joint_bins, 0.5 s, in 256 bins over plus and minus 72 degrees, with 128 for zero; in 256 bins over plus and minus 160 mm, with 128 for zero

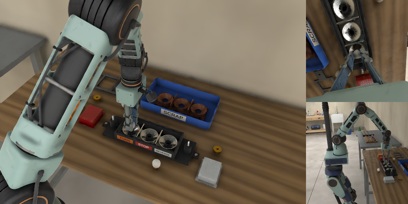R joints 27 35 31 112 -26 40 -70, 480 -18 920, 0 1 -100, -100 2 0, 23. Torso joints 397. Base. Camera -139 -317 1660, 69 25 -68, 38 -93 4

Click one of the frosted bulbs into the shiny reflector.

126 132 125 127 125 125 130 0 128 128 128 128
